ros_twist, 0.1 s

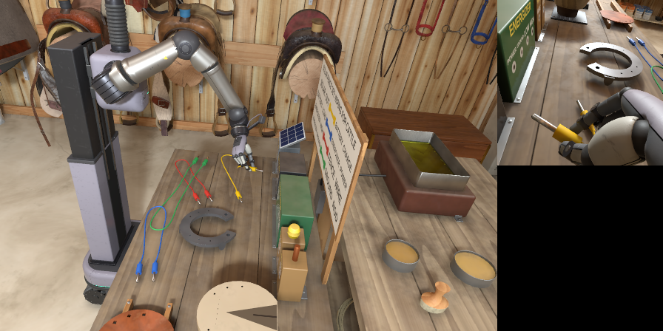R 553 -205 80, 55 -17 -82, -42 -90 -10, 2, tips 12 31 104, 13 54 105, 5 37 54, -8 35 49. Base. Camera 555 -1248 759, -1 84 -54, 100 6 7

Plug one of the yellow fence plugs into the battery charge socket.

twist: {linear: {x: 0.014, y: 0.056, z: -0.017}, angular: {x: -0.19, y: 0.31, z: 0.78}}
gripper: {position: 0.000}
thumb: {thumb_x: 0.000, thumb_y: 0.000, thumb_z: 0.000}
index: {index_x: 0.000, index_y: 0.000, index_z: 0.000}
middle: {middle_x: 0.000, middle_y: 0.000, middle_z: 0.000}
ring: {ring_x: 0.000, ring_y: 0.000, ring_z: 0.000}
cmd_vel: {linear: {x: 0.000, y: 0.000}, angular: {z: 0.00}}
